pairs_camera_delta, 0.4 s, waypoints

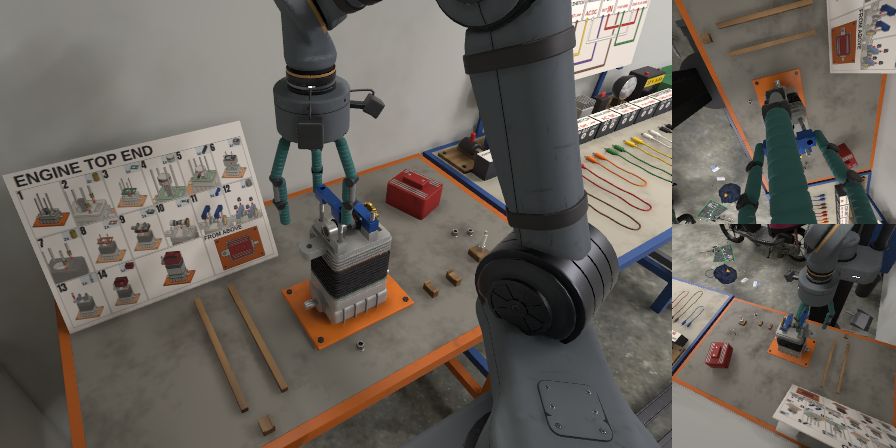R -31 -27 688, 0 77 64, -86 -32 39, 92. Base. Camera 684, 2 -76 -65

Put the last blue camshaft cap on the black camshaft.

position x=-1 y=+2 z=+1 rotation rx=+0.0 ry=-0.8 rz=-0.2 grip=-9 | base forward=+0 left=+0 turn_left=+0.0
